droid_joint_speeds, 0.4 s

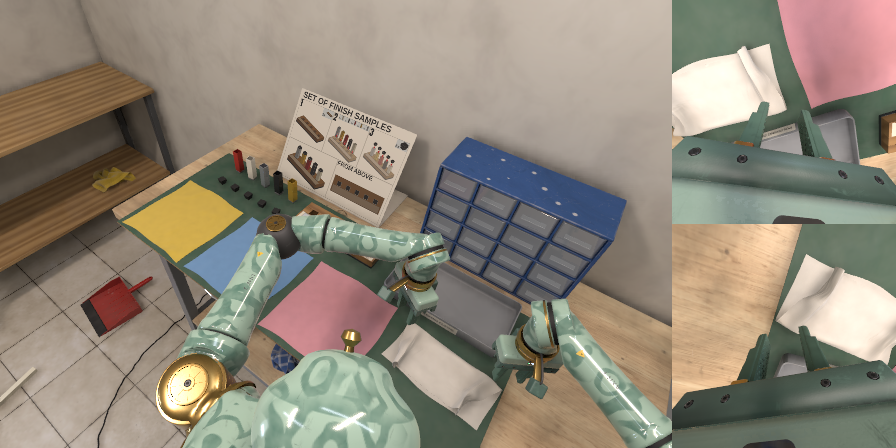R joints 109 34 -91 96 -120 114 -8, 517 -154 100, 0 0 -100, -54 84 0, 38. L joints 108 24 -90 92 -120 113 -3, 514 88 103, 0 0 -100, 55 84 0, 38. Torso joints 273. Base. Camera 9 -47 884, 57 39 -72, 61 -79 5

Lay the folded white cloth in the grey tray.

[-0.07, -0.07, 0.06, -0.09, -0.08, 0.06, 0.65, 0.65, -0.07, -0.05, 0.06, -0.07, -0.09, 0.06, 0.66, 0.65, 0.001, 0.000, 0.000, 0.000]
